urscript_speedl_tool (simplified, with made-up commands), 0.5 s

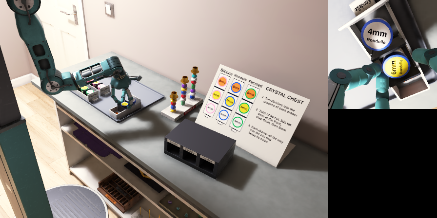R -182 826 1243, 0 100 0, -23 0 -97, 33, tips 0 -11 153, 47 27 153, -9 5 153. Base. Camera 1728, 2 57 82, 100 -3 0

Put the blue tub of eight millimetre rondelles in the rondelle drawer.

speedl(in_tool([-0.035, -0.029, -0.060, 0.00, 0.00, -0.14]), a=5)
rq_move(197)
set_thumb([0.000, 0.000, 0.000])
set_index([0.000, 0.000, 0.000])
set_middle([0.000, 0.000, 0.000])
set_base([0.000, 0.000, 0.000])
